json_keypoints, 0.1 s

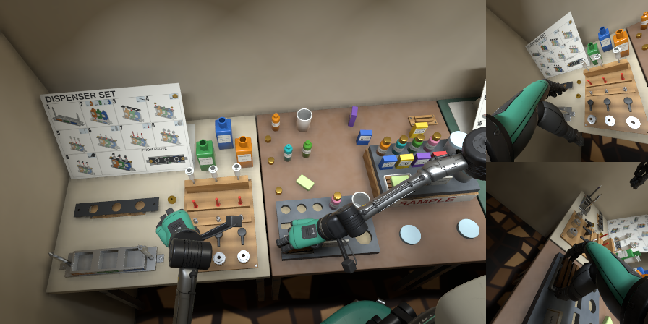R 414 48 46, 8 -2 -100, 48 87 2, 66, tips 14 6 124, 24 87 125, 6 87 125, -10 42 56, -22 42 51. L 538 295 242, 1 1 -100, -100 0 -1, 96, tips 15 12 123, 21 -106 124, 4 -106 125, -13 -107 122, -28 -104 102. Base. Camera 216 294 1056, 45 -23 -87, -53 -84 -6
{"right": {"points": [403.8, 50.6, 165.8, 392.8, 10.6, 45.2, 434.6, 86.0, 47.3], "thumb": [13.9, 5.8, 124.4], "index": [23.5, 86.8, 125.2], "middle": [6.1, 87.3, 125.2], "ring": [-10.1, 42.3, 56.1], "little": [-21.8, 41.9, 51.0]}, "left": {"points": [536.7, 294.6, 362.0, 479.7, 295.4, 241.5, 595.7, 295.4, 242.5], "thumb": [15.1, 12.0, 123.1], "index": [21.1, -105.7, 124.2], "middle": [4.0, -106.2, 125.3], "ring": [-12.5, -106.9, 121.5], "little": [-28.1, -104.4, 102.2]}, "base": [0.0, 0.0, 0.000]}

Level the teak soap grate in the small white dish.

{"right": {"points": [404.5, 50.1, 166.3, 397.0, 16.7, 45.8, 431.7, 79.5, 47.6], "thumb": [15.7, 20.1, 124.2], "index": [23.0, 78.8, 125.2], "middle": [5.6, 81.3, 125.0], "ring": [-10.6, 41.9, 56.7], "little": [-21.4, 41.8, 51.2]}, "left": {"points": [537.5, 294.7, 361.5, 480.4, 295.5, 241.1, 596.4, 295.4, 241.9]}}
